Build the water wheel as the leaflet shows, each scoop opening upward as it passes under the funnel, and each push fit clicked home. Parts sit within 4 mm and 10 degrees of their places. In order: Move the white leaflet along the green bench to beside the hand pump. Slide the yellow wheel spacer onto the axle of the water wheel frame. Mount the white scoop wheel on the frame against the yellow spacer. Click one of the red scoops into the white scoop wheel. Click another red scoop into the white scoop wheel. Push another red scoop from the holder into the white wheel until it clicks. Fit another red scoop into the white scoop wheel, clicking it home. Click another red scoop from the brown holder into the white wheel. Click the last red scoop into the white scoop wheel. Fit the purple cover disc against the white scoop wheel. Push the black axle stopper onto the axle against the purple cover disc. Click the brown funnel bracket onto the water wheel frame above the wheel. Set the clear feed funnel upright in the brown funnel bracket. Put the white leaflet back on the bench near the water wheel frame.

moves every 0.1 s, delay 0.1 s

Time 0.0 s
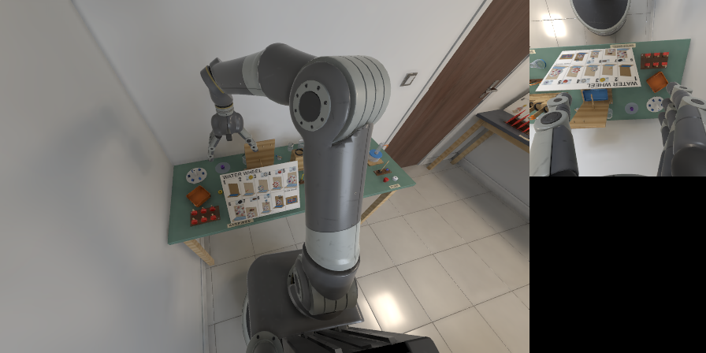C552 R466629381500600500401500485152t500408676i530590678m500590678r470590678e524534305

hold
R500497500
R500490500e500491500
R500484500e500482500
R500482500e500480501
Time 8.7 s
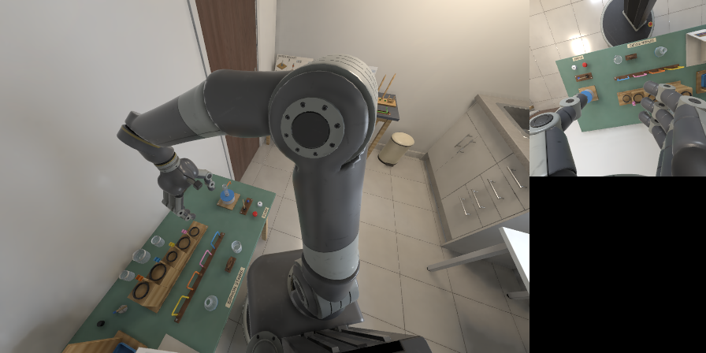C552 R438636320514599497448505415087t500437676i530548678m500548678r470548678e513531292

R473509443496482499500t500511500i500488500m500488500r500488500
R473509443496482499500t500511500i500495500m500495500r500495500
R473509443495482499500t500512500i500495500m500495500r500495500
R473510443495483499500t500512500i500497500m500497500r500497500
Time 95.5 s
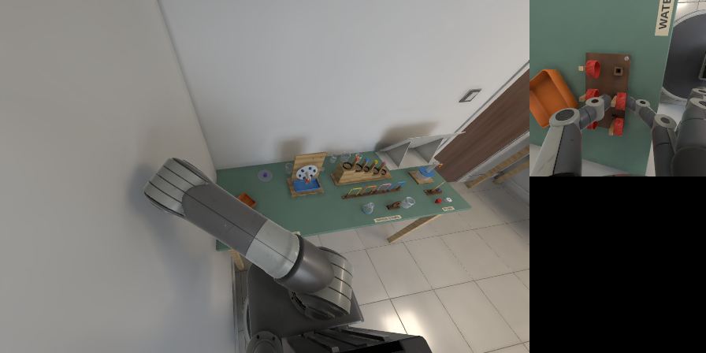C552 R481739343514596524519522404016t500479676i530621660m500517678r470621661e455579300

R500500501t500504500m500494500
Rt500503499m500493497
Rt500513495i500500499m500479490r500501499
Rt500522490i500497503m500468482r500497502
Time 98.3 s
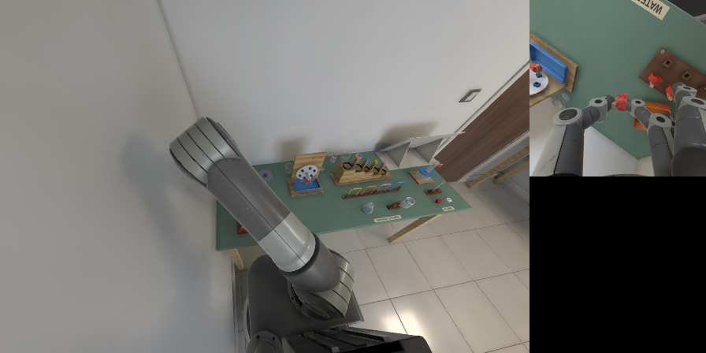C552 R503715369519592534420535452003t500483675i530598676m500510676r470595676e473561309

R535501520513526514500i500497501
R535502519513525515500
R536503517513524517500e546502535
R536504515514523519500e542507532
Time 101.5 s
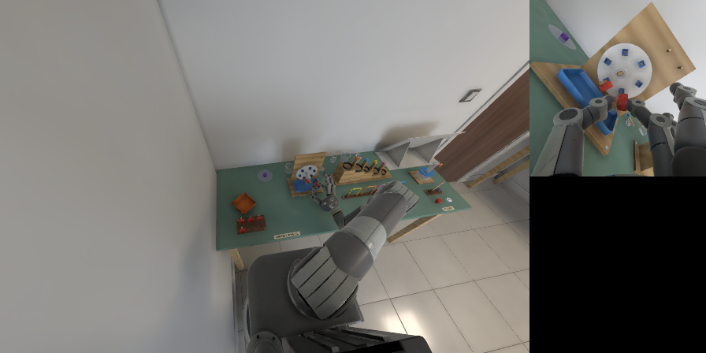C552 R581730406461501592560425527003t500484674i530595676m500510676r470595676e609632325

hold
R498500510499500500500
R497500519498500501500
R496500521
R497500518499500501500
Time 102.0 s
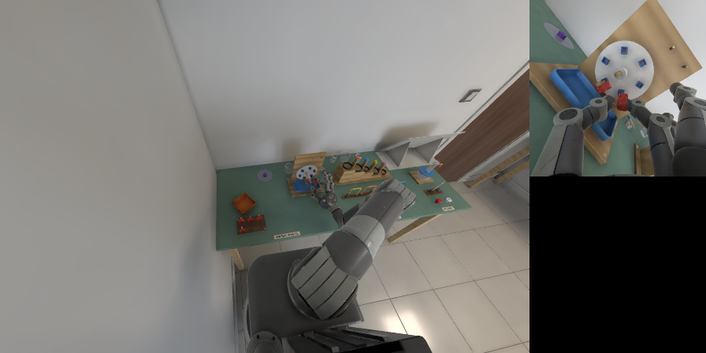C552 R580730412460502592561426528003t500484674i530595676m500510676r470595676e607632327

R498499514
R498500511
R498500510
R498500510
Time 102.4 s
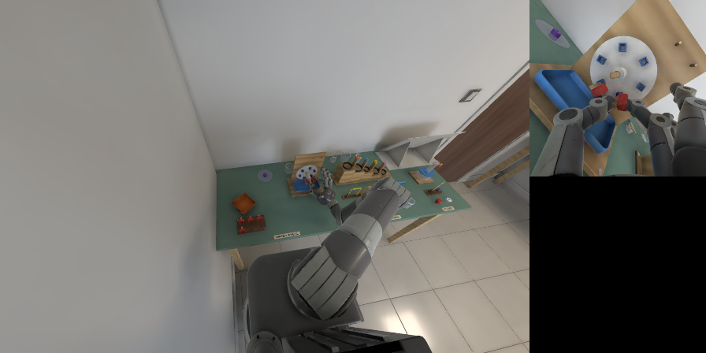C552 R579730418460502592561426529003t500484674i530595676m500510676r470595676e605632330

R499500508
R499500507
R499500508
R498500508
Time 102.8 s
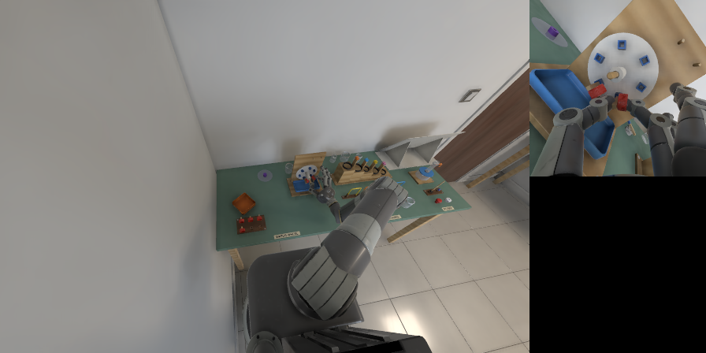C552 R578730420460503592561426529003t500484674i530595676m500510676r470595676e604633331

Rm500469484
hold
R499500502
R500500498
R500500497
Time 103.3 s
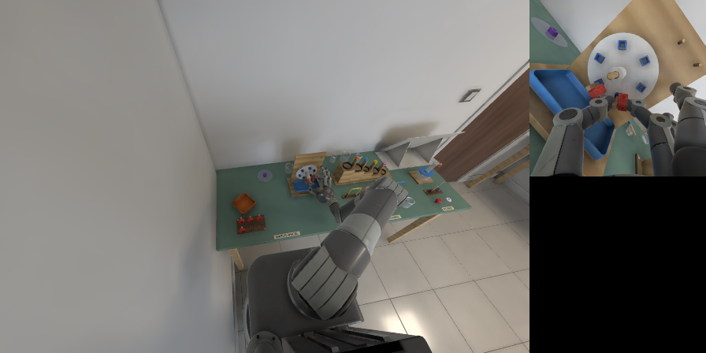C552 R578730420460503592561426529003t500484674i530595676m500510676r470595676e604633330

R501500497
hold
R501500499
hold
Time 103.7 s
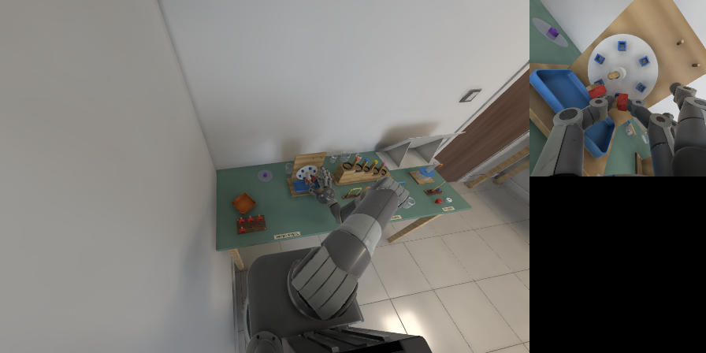C552 R579730419460503592561426529003t500484674i530595676m500511677r470595676e605632330

hold
R500500501
R500500503t500519491m500475488
Rt500507498m500491497
R499500501t500499500m500501500
Rt500498500m500502500
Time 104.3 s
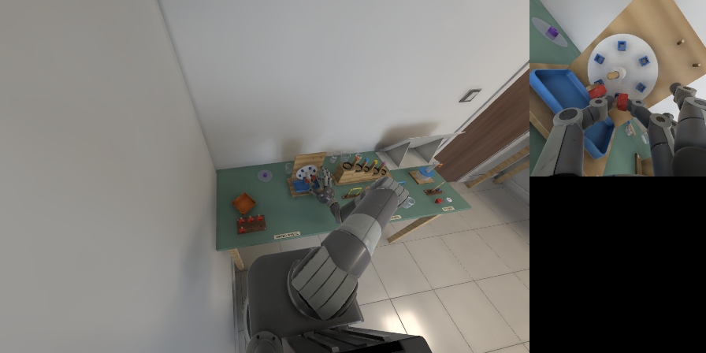C552 R579730419460503592561426529005t500483675i530595676m500511677r470595676e604632330

Rt500497500m500502500
Rt500496500m500503500
Rt500491500i500514493m500511500r500514492
Ri500520489m500514501r500517491
Rt500496501i500520488m500514502r500517490
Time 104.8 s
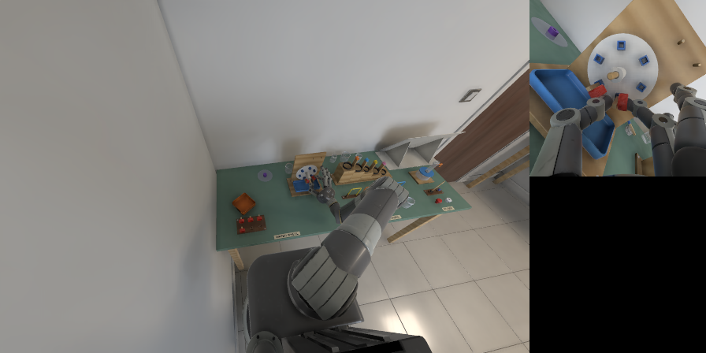C552 R578730419460503592561426529014t500478675i530598675m500515677r470598675e604632330

Rt500498501i500516489m500512502r500516489
R500500500t500494501i500511491m500511501r500512491
R502502496t500495500i500507494m500503500r500509492
R506503490t500496500m500499500
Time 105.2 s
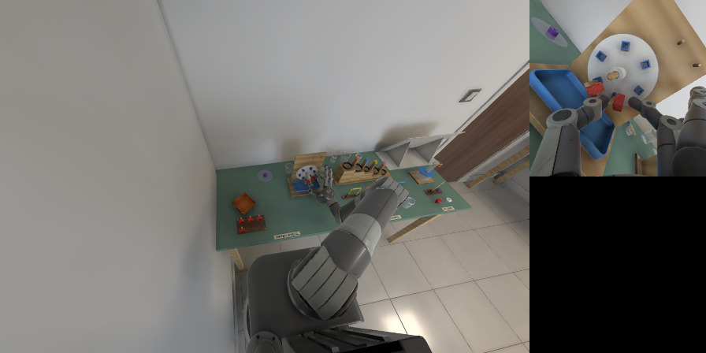C552 R579730419460503592561426528036t500472676i530621660m500531678r470621660e605633330

R510506482i500502498m500497500r500504496e505502494
R513508476t500501500m500496500r500505496
R513508474498500501500t500504500m500495499r500505496
R512507476496501502500t500512497i500495504m500483495r500500499
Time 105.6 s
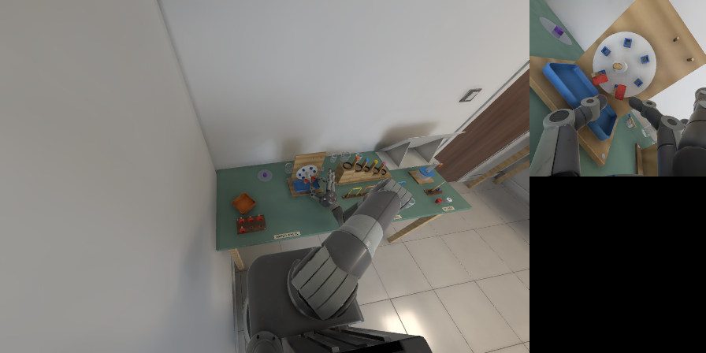C552 R583732411461503592561427529035t500470676i530624657m500528678r470622659e608633326

R507504481491503506500t500504499i500500501m500494498r500501499
R500502486484505510500t500498501i500502499m500503502r500503497
R492499490479508513500m500509503r500505496
R484497492475511516500t500496501m500506502r500505496
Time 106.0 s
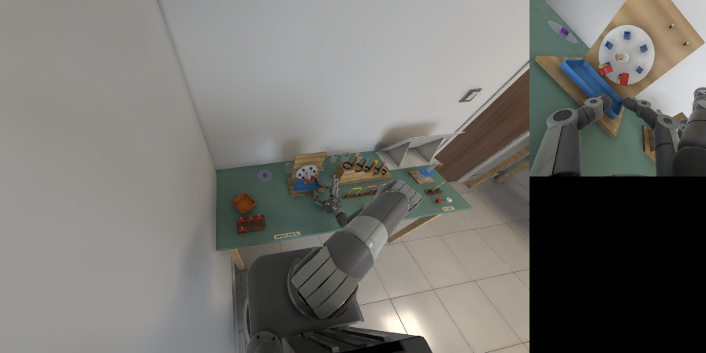C552 R585734403465516592571440537025t500474675i530625657m500523677r470622660e609623325

R477495494474513517500r500503497
R473493495475514516500r500501499e481452514
R468492494476516516500r500501499e477455515
R464492494477518516500e474458514
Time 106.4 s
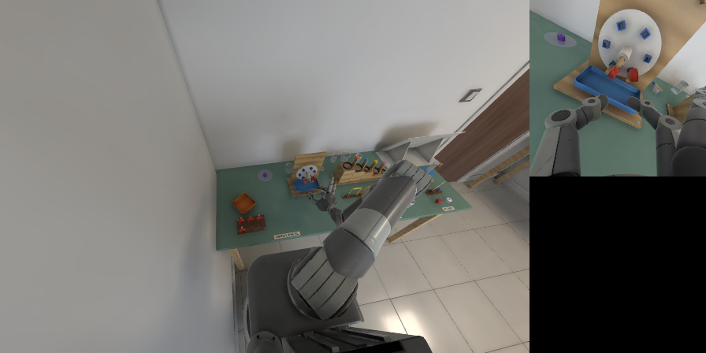C552 R575733400477543587590476536032t500472676i530624658m500526678r470623658e602603331

R459492493478519515500
R456491492479520515500
R452490490481522515500
R449490487482523514500e461471516
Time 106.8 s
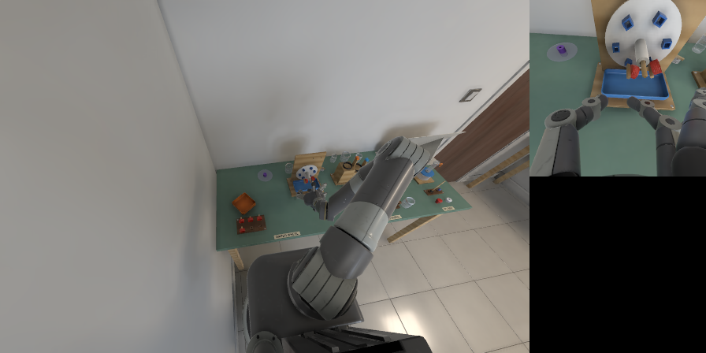C552 R560730397487563577599504514032t500471676i530624658m500526678r470623658e593591335

R446491483483524513500e454473518
R444491481484524512500e453476516
R443492478486524511500e450480515
R443492475488524510500
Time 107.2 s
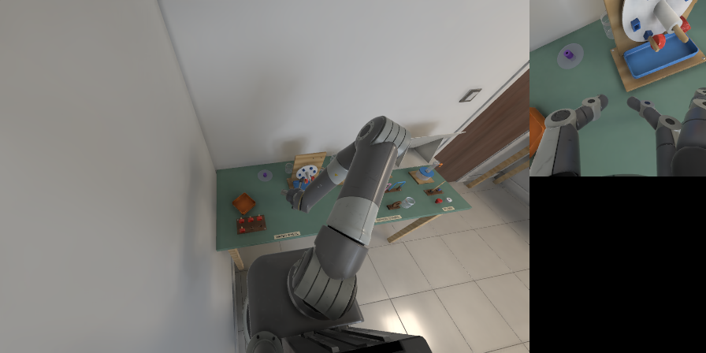C552 R534726387498581559592525469032t500471676i530624658m500526678r470623658e570578343

R442493472489523509500
R444494471490522508500
R445496468492521506500
R446497466493520505500
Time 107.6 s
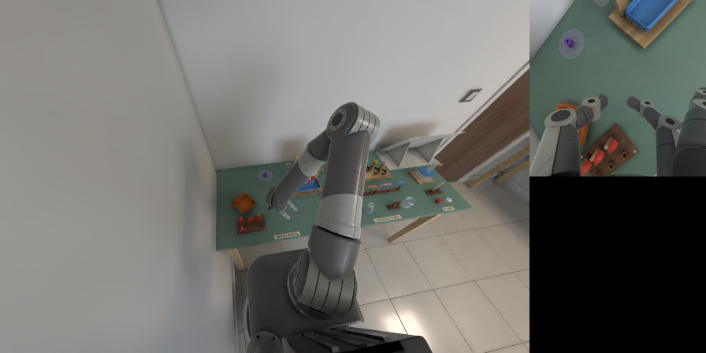C552 R510723374504589545571529436032t500471676i530624658m500526678r470623658e549574347

R447498464493519505500e455502507
R449499463494519504500e457505506
R451500462495518504500e454507503
R453502461495517503500e455508501
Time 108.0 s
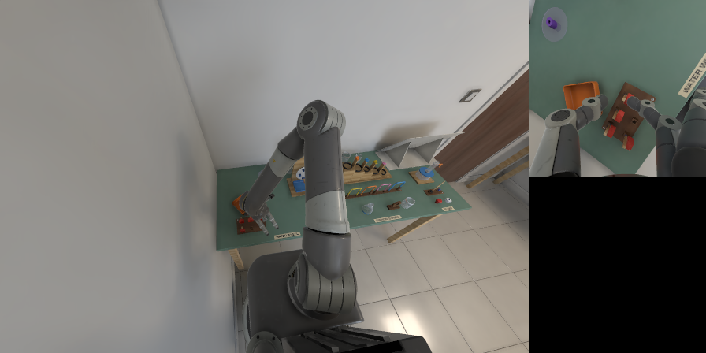C552 R490723359509593535550526418032t500471676i530624658m500526678r470623658e534575349

R460504464495515502500e461510501
R469506470496513502500e468511501
R480507479497510502500e478510501
R488507488498508501500e487509501
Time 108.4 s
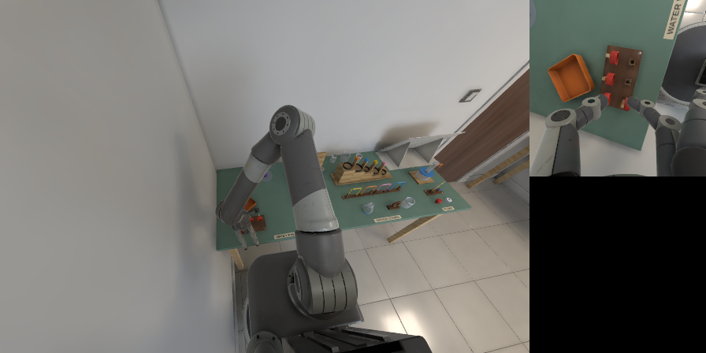C552 R471725342513596526526522406032t500471676i530624658m500526678r470623658e515580349

R494505494499505501500
R497504498499503501500
hold
hold
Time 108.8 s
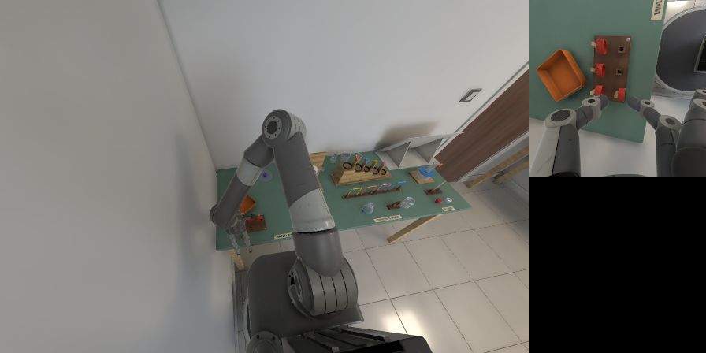C552 R469727339513596524519521404032t500471676i530624658m500526678r470623658e513581349

R501500500500500500500
hold
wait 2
R499510501501500500500
R497519501502500499500
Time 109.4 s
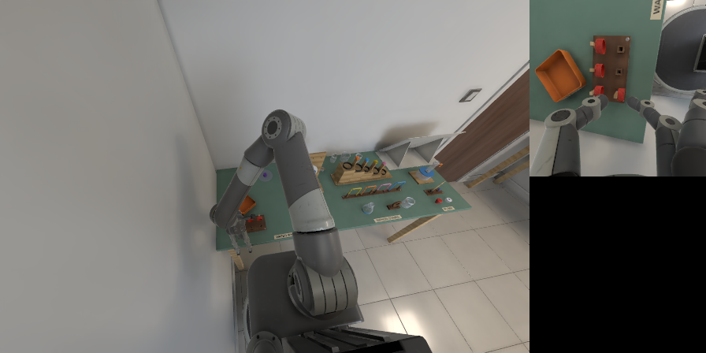C552 R469727339513596523519521404032t500471676i530624658m500526678r470623658e513582350

R497523501
R499521502e495521507
R501516501
R501510501
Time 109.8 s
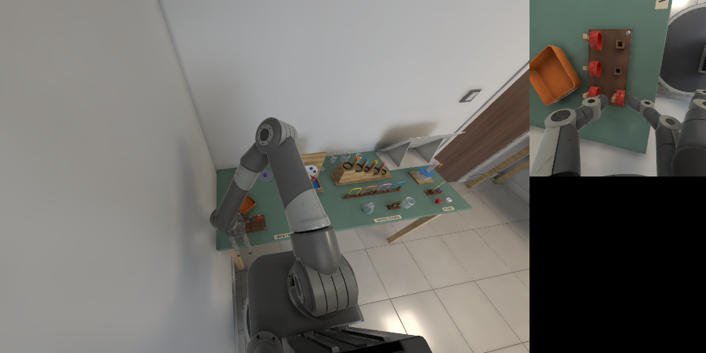C552 R468737340515596525519522404032t500471676i530624658m500526678r470623658e508592352

R500506500
R499503500t500504500m500496500
R500501501t500505500m500495500
Rm500495500
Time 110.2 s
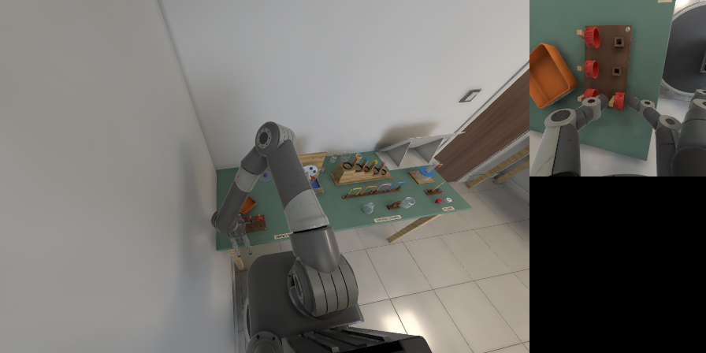C552 R468740340514596525519522404029t500473676i530624658m500525678r470623658e508593353

R500499501t500505500m500495500
R500499502t500505500m500495500
Rm500495500
R500500502t500505500m500495500
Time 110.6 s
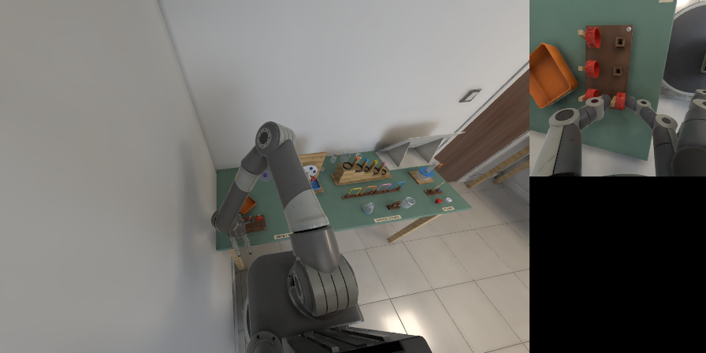C552 R468739341514596525519522404017t500478676i530624658m500519678r470623658e508593353

R499499502t500500501m500495500
Rt500501500m500499500
Rt500509496i500499501m500485493r500499500
Rt500520491i500496504m500473486r500496503
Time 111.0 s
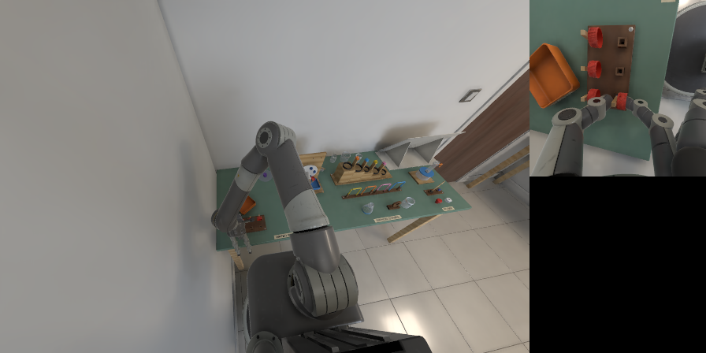C552 R468739341514596525519522404013t500480676i530624658m500515679r470623658e508593353

Rt500526487i500492507m500465479r500493506
Ri500491507m500470483r500493505
Ri500492506m500469483r500495504
Ri500492506r500495503
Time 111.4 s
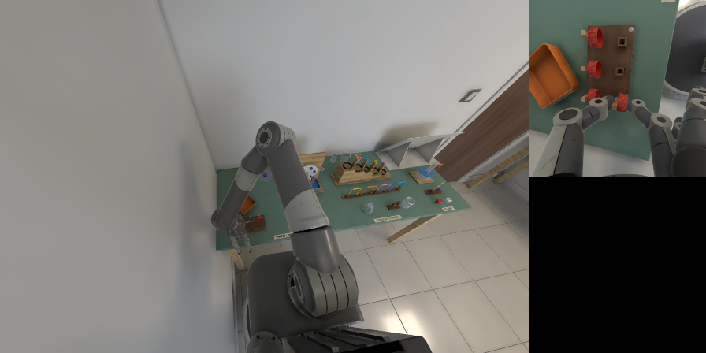C552 R468739341514596525519522404003t500484674i530617664m500510675r470614666e508593353

Ri500492505r500494504
hold
R500499500r500494503
R500494499i500495503
